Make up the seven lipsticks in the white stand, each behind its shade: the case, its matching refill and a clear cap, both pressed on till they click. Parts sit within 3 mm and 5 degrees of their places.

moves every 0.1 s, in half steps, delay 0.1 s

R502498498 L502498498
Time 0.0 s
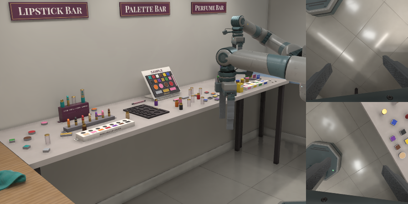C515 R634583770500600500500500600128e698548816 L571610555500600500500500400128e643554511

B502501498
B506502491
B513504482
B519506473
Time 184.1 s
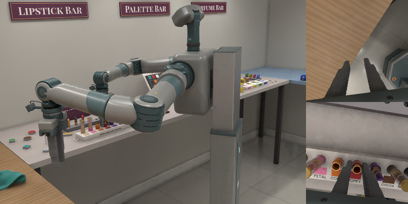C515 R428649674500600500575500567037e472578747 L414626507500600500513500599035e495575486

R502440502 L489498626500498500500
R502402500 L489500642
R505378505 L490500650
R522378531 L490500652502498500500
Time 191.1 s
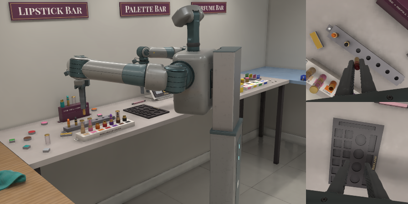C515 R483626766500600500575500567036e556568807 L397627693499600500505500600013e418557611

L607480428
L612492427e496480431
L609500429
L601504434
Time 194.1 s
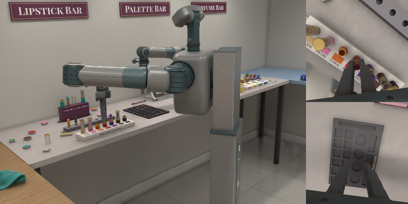C515 R483626765500600500575500567036e556569807 L428642674500600500505500600023e415561590

L500470498
R502496496 L500472496
hold
hold
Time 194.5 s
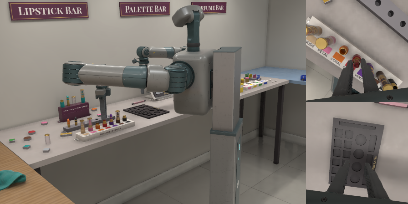C515 R483626765500600500575500567036e556569807 L428638674500600500505500600019e415559590

hold
hold
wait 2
L502498498500500500493
hold
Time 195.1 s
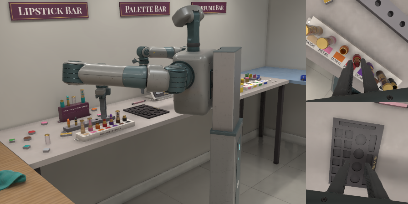C515 R483626765500600500575500567036e556568807 L428638673500600500505500600019e415559590

hold
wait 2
L500500498
L500504498
L500512498
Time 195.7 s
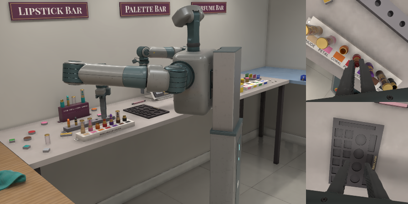C515 R483626765500600500575500567036e556568807 L428638674500600500505500600012e415559590

L502520498
L502526496
L500530496
hold
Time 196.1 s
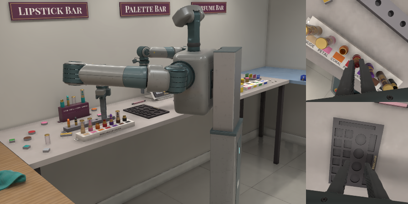C515 R483626765500600500575500567036e556568807 L428639674499600500505500600012e415559590

L500522498
L500510498
L500502498e500496500
hold
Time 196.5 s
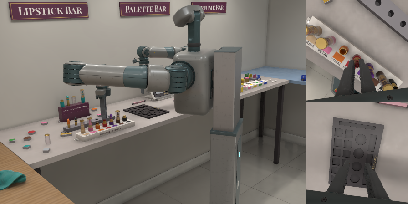C515 R483626765500600500575500567036e556569807 L428639674500600500505500600012e415560590

hold
L502502496
hold
hold
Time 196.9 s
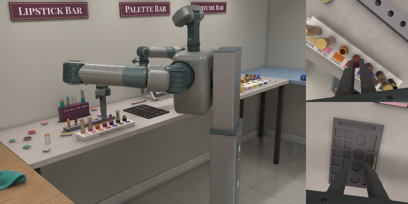C515 R483626765500600500575500567036e556568807 L428639674500600500505500600012e415559590

hold
L500502498500500500524
hold
hold
hold
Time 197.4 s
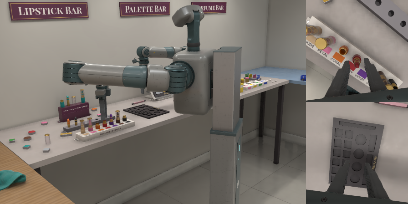C515 R483626765500600500575500567036e556568807 L428639674500600500505500600036e415559590

L502484496
L502460496
L492434501
L473414507
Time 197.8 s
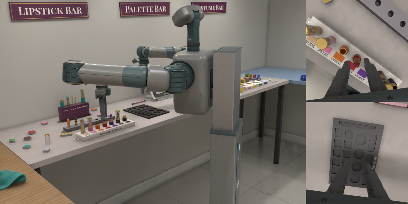C515 R483626765500600500575500567036e556568807 L428638674500600500505500600036e415558590

L444414517
L414430526
L393454534
L381476538
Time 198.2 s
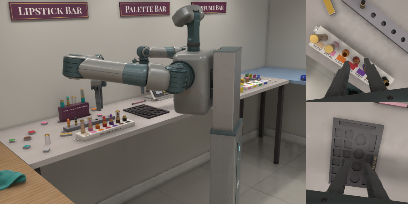C515 R483626765500600500575500567036e556568807 L421625676500600500505500600036e416552591

L374492539
L372504541
L379516538
L389532533
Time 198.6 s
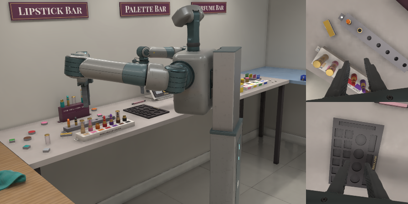C515 R483626765500600500575500567036e556568807 L401622682501600500505500600036e416553598

L412546526
L440552517
L467544508
L486528502
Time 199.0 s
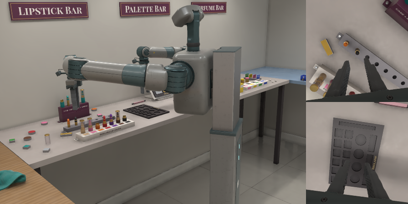C515 R483626765500600500575500567036e556568807 L386628687501600500505500600036e417558608

hold
hold
hold
hold
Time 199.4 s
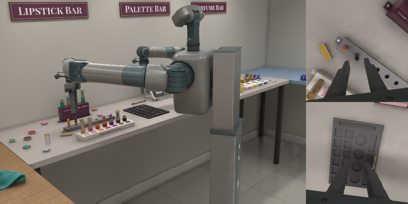C515 R483626765500600500575500567036e556568807 L384632688500600500505500600036e417560609

L500522496
L500544496
L502566496
L500572498
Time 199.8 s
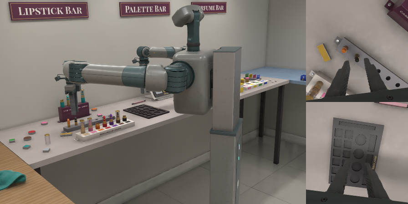C515 R483626765500600500575500567036e556568807 L384636688500600500505500600036e417562609

L502566498
L502550498
L502530498
Re498502500 Le501506508
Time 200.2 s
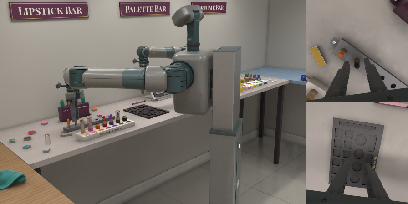C515 R483626765500600500575500567036e556568807 L384646688500600500505500600036e416568609

hold
hold
hold
hold
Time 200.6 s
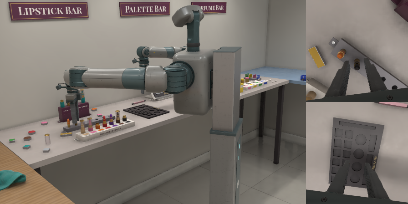C515 R483626765500600500575500567036e556568807 L384647688500600500505500600036e416568609

L502498496500500500464
hold
hold
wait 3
L500494498
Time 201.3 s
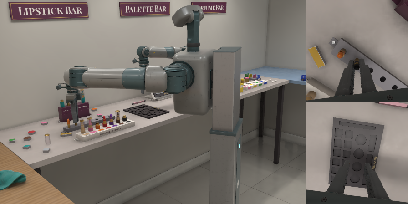C515 R483626765500600500575500567036e556568807 L384647688500600500505500600013e416568609

L500472498
L502444498
L510410503
L525390509
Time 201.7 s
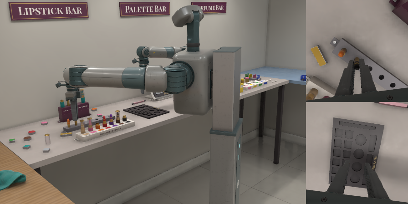C515 R483626765500600500575500567036e556568807 L384643688500600500505500600013e417566609

L554394523
L584414536
L610442543
L626466543
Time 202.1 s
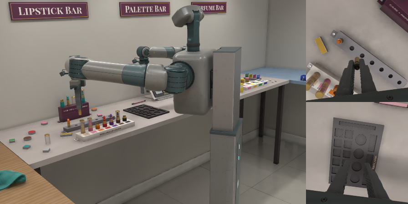C515 R483626765500600500575500567036e556568807 L392627692500600500505500600013e417557610

L635482536
L640492529
L642496521
L644498511
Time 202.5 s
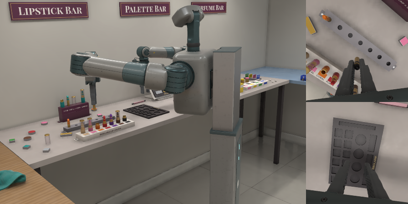C515 R483626765500600500575500567036e556568807 L413624699499600500505500600013e419553613

L645498501e508484519
L644498491e508482517
L637500484
L627504479
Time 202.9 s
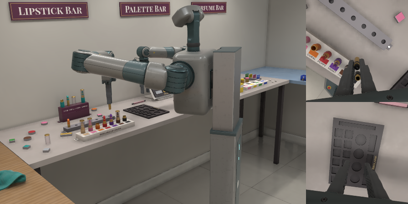C515 R483626765500600500575500567036e556568807 L436624700499600500505500600013e420550616

L603508478
L577510479
L546508485
hold
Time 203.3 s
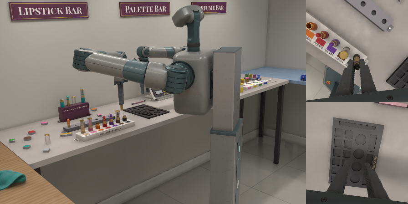C515 R483626765500600500575500567036e556568807 L451626697499600500505500600013e421549618

hold
L504500497
hold
L502498496
L502500496
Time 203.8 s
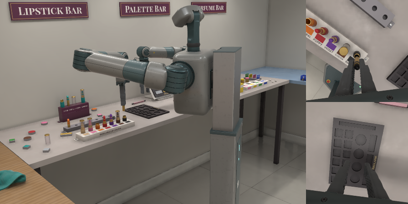C515 R483626765500600500575500567036e556568807 L453626697500600500505500600013e421549619

L502514496
L504532497498500500500
L504540497
L502540496
L502536496
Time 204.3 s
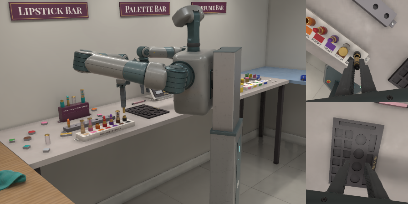C515 R483626765500600500575500567036e556568807 L454630696500600499505501600013e421551620

L500536496
L502540498
L500542498
L500538498
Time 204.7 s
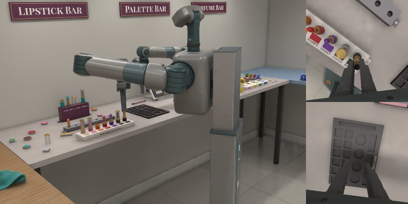C515 R483626765500600500575500567036e556568807 L454636696500600499505501600013e420555620

L500530498
L502520498
hold
hold
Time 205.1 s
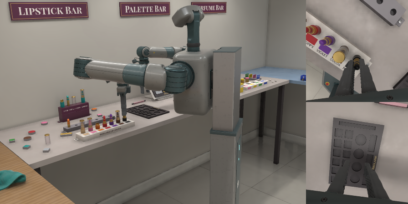C515 R483626765500600500575500567036e556568807 L454642696500600499505501600013e420559621

hold
hold
L500500498500500500510
L500496498500500500506
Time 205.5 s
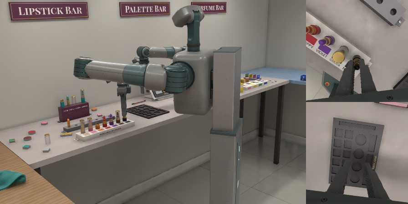C515 R483626765500600500575500567036e556568807 L454642697500600499505501600018e420559621

L500480498
L502466496
L502468496
hold
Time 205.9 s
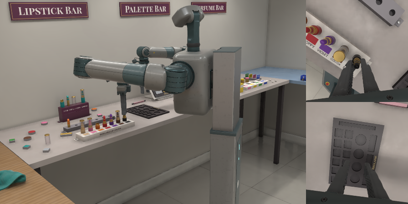C515 R483626765500600500575500567036e556568807 L454639697500600499505501600019e420558621

hold
hold
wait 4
L500498498500500500493
hold
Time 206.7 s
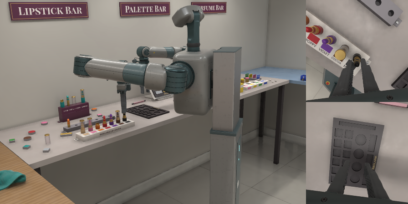C515 R483626765500600500575500567036e556568807 L454638697500600499505501600019e420556621

hold
hold
L502500496
hold
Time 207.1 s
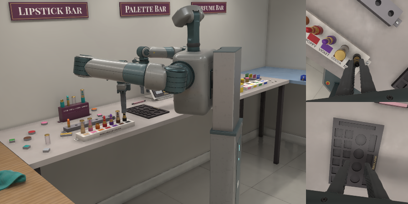C515 R483626765500600500575500567036e556568807 L454638697500600499505501600012e420556621

L502506496
L500512498
L500520498
L500526498
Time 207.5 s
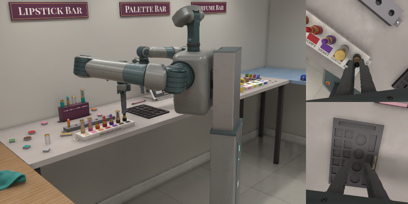C515 R483626765500600500575500567036e556568807 L454639697500600499505501600012e420557621

L502530496
L500530496
L500522498
L500510498
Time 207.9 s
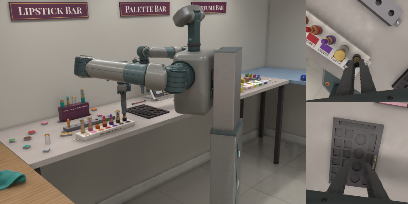C515 R483626765500600500575500567036e556568807 L454639697499600499505501600012e420557621

L500502498
Le500496500
hold
L502502496
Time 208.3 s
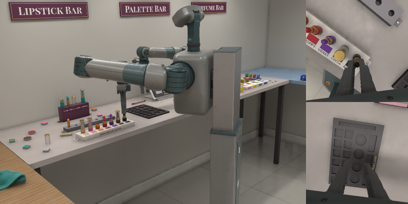C515 R483626765500600500575500567036e556569807 L454639697500600498505502600012e420557621

hold
hold
hold
L500502498500500500524
hold
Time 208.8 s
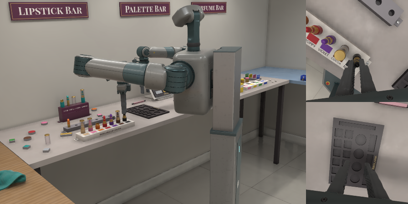C515 R483626765500600500575500567036e556568807 L454639697500600499505501600012e420556621

hold
L502500498
L502484498
L502460496502500500500
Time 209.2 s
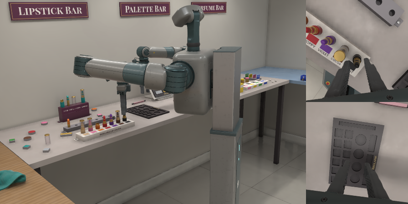C515 R483626765500600500575500567036e556568807 L454639697500600498505502600036e420556621

L500426498
L497396496500502500500
L477390491500510500500
L441404485500520500500
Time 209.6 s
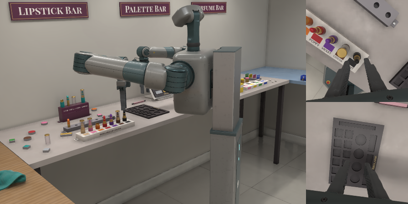C515 R483626765500600500575500567036e556568807 L453631697500600499506501600036e421551620

L406434479500530500500
L380460474500534500500
L369480470500536500500
L365490468500538500500
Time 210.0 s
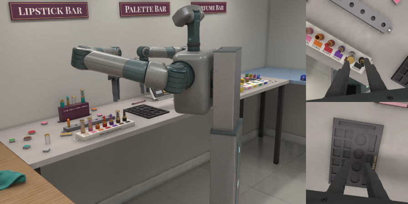C515 R483626765500600500575500567036e556568807 L442618694500600499519501598036e420546613

L365496470502538500500
L363498469502538500500
L363498469502538500500
L363498467500538502500
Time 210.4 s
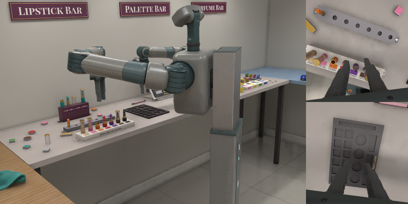C515 R483626765500600500575500567036e556568807 L420617690501600499538500592036e418550605

L363500467500538502500
L363500469502538502500
L365506470502538502500
L365512468502538502500
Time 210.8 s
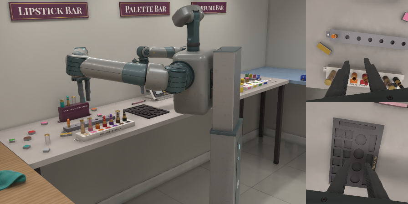C515 R483626765500600500575500567036e556568807 L398617685501600500557500582036e417553602

L383532472500534502500
L412558479500528502500
L445574487500520502500
L473574493
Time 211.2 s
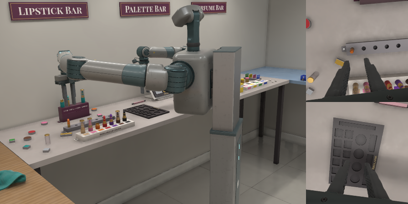C515 R483626765500600500575500567036e556568807 L379621681501600500571499570036e416557604

L489556495
hold
L502514496
L502504498
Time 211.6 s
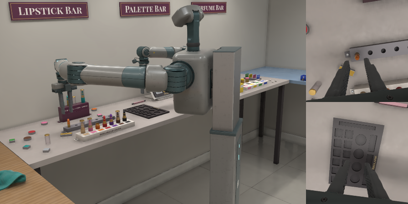C515 R483626765500600500575500567036e556568807 L375631680501600499574500567036e416563605

hold
hold
hold
L502520498
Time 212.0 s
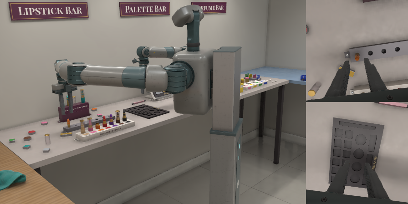C515 R483626765500600500575500567036e556568807 L375632680500600500574500567036e416563605

L502542498
L502564498
L500572498
L502564498
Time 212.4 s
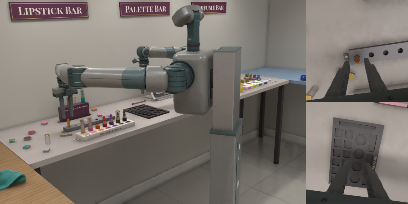C515 R483626765500600500575500567036e556568807 L375639680500600499574500567036e416566605

L502552496
L502530496
hold
hold
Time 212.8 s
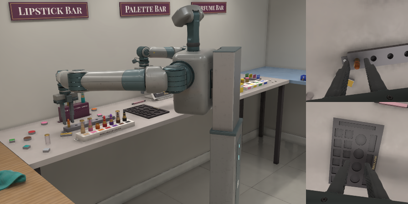C515 R483626765500600500575500567036e556568807 L375647680500600500574500567036e416571605

hold
hold
L500498498500500500464
hold
hold
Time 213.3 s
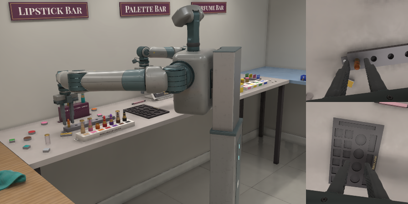C515 R483626765500600500575500567036e556568807 L375647680500600500574500567031e416571605

hold
L502494496
L502472496
L502446496
